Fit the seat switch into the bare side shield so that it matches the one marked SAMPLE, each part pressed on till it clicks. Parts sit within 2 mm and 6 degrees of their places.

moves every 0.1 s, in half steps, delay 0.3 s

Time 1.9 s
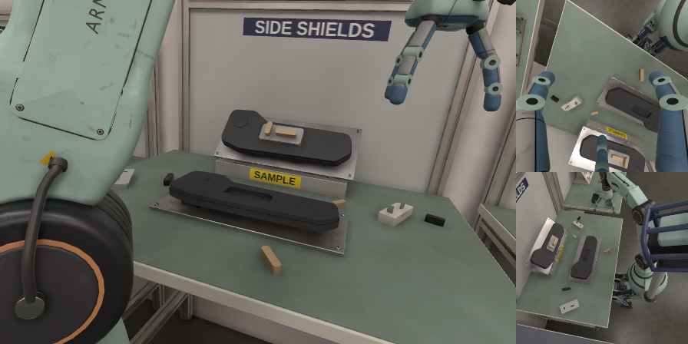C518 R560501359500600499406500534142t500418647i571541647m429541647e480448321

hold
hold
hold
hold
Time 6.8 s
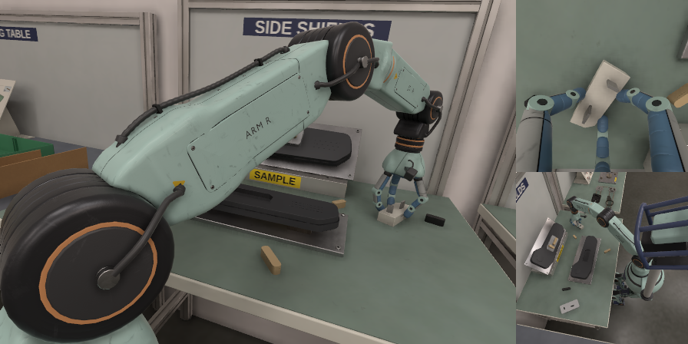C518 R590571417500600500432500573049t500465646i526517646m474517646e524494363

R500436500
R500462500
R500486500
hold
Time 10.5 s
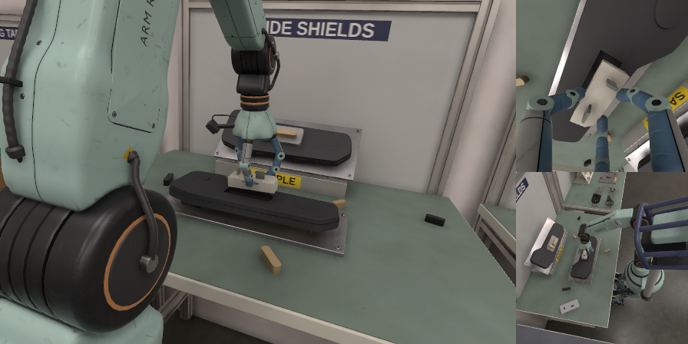C518 R501553407508599509532489594050t500464647i527516646m473516646e472447330

R497512497
R495506497
R493502498498500501500
R496504499495500506500
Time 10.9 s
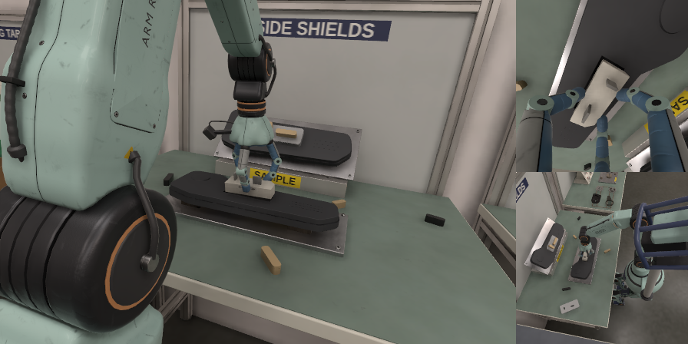C518 R500556406508599509532489594050t500464647i527516646m473516646e472447331

R501506502492500509500
R503508503488500510500
R503510503488500510500
R503512503492500507500
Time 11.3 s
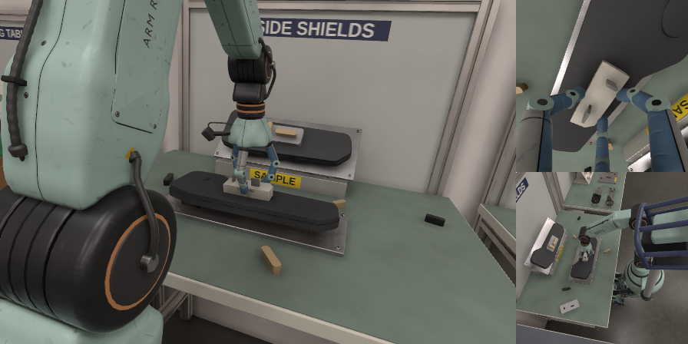C518 R499557406506600507533491594050t500464647i527516646m473516646e473448332

R503512501495500504500
R500508500
R500502500
hold
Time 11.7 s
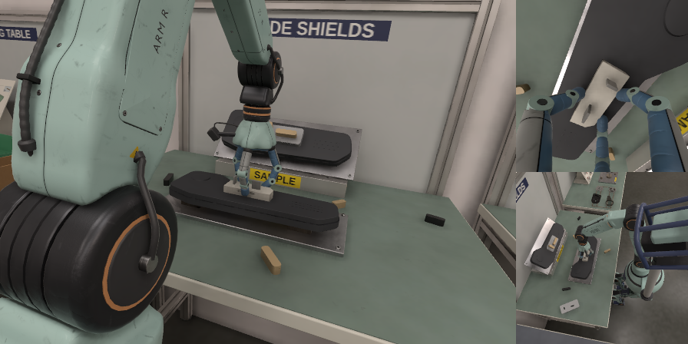C518 R500560407500600500533500594050t500464647i527516646m473516646e475450337

hold
R500502500t500503499i500499500m499498500
Rt500501500i499500500m501500500
Rt500498500i502501500m498501500
Rt500496500i504502500m496502500
Rt500493500i509504500m491504500
Rt500495500i508504501m491504501
Rt500499500m493503501
Rm494502501
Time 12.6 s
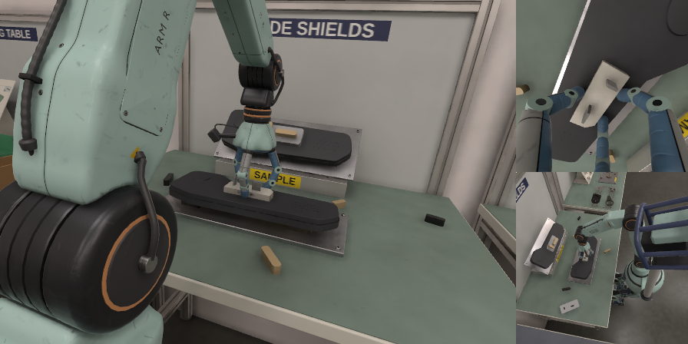C518 R500560407500600499533501594054t500462647i528517646m472518646e475450338

R500498500
R500496500m496501500
R501488504m499500500
R502480512m502499500
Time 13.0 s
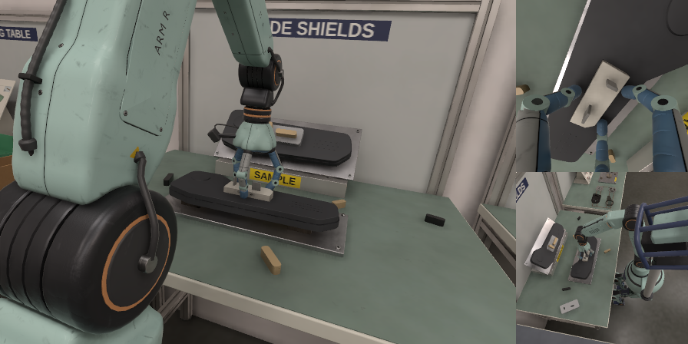C518 R500560407500600499533501594067t500458647i535521647m464521647e475450338

R503480524
R504490539
R504502541502500499500
R504512526
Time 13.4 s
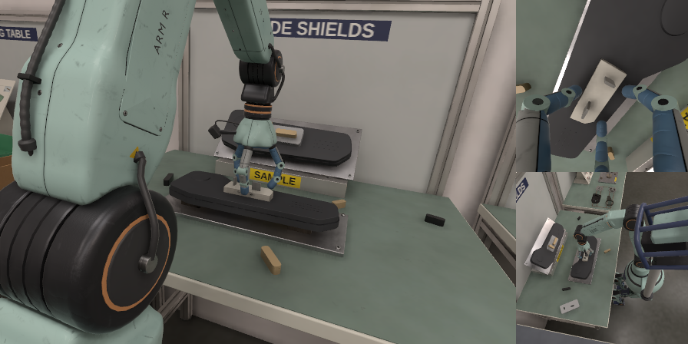C518 R500558408500600499533501594069t500458647i536521647m462522647e475450338

R501516510
R501520504
R501526502
R501526502
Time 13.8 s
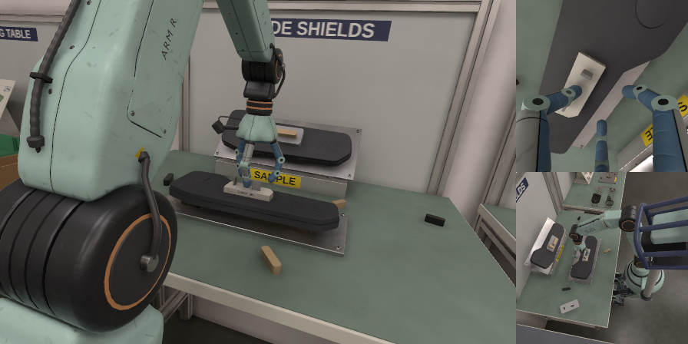C518 R501557415500600500533500594068t500458647i536521647m463521647e477452343

R501526502
R501526502
Rt500501502
hold
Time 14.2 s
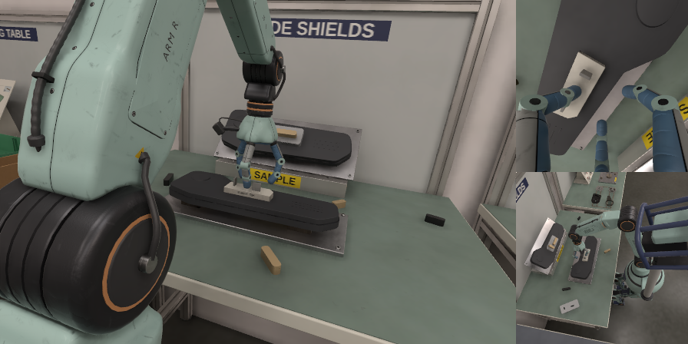C518 R501558415499600498533502594068t500458645i536521647m463521647e477453345

hold
R501512502t500486503i511506500m490506500
R501498502t500475502i518510500m483510500
R496470501t500472500
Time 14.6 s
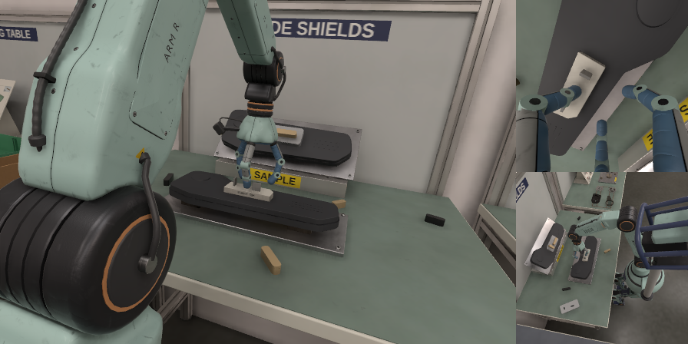C518 R501558415499600497533503594068t500458645i536521647m463521647e477454345

R490444501506504498500t500480498
R474440512504508499500t500499499
R454456527502514499500t500507500
R431476540500522500500
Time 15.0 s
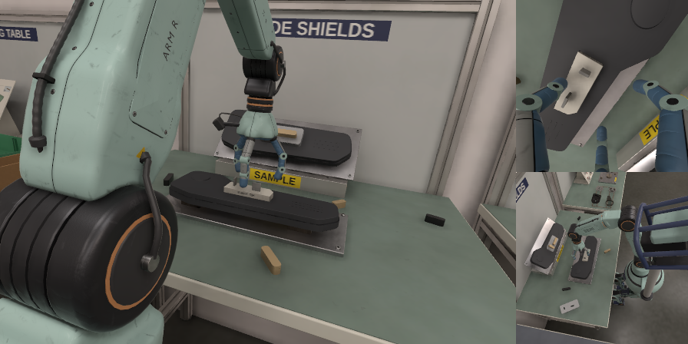C518 R501554416500600499533501594109t500433647i552530647m448530647e477453343

R414490548500528500500
R407496552500528500500
R405498553501528502500
R405498553501530502500
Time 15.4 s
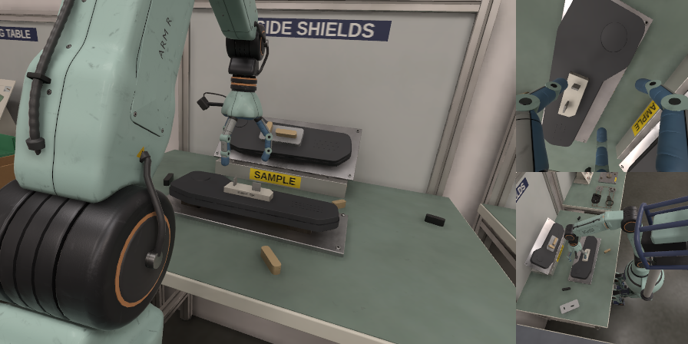C518 R489546422500600500546500589108t500437647i553531647m446531647e474451342

R405500553500530500500
R404506547500530500500
R403512539501530502500
R403522526501530502500
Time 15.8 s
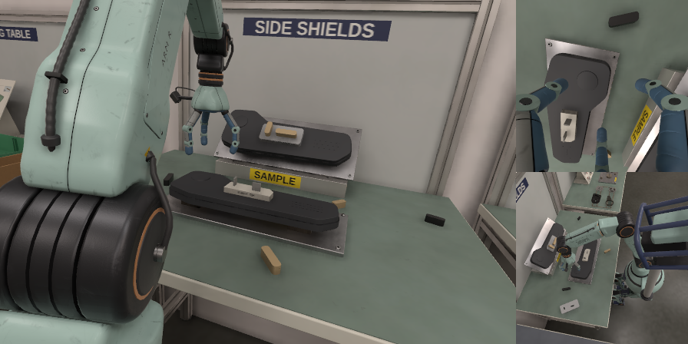C518 R468545434501600500564500577108t500437647i554531647m446531647e470455350

R402534516501532502500
R402540510503532501500
R402542508503532501500
R401542506500532500500
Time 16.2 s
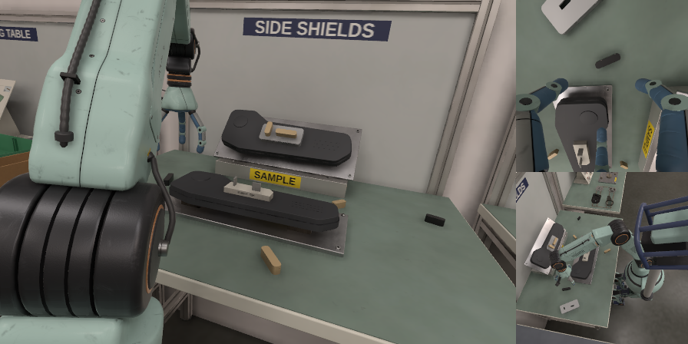C518 R447548441501600499580500560108t500437647i554531647m446531647e463460359

R403544505500530500500
R412542507501528502500
R426540504501524502500
R453532502501516502500
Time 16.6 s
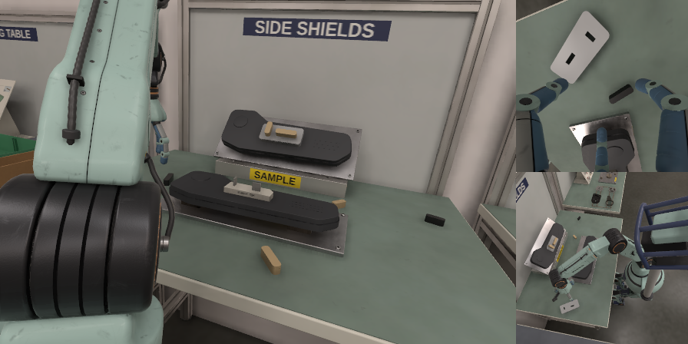C518 R426558443501600499592499539108t500437647i554531647m446531647e454466365

R475522501501508502500
R492510500
hold
R500500500
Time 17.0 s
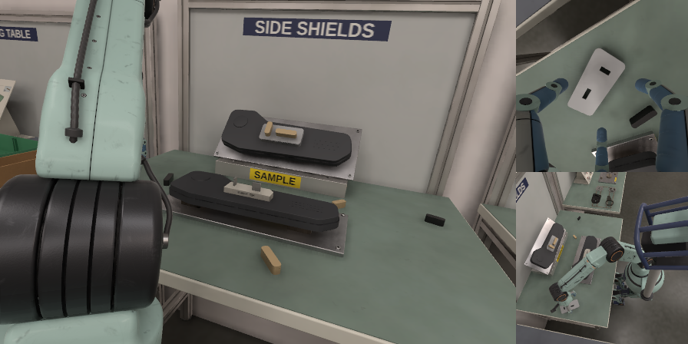C518 R412565444500600499597500524108t500437647i554531647m446531647e446472370

hold
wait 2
R500508500t500511500i491494500m509495500
R498516501
R496526501t500509500i490494500m510495500
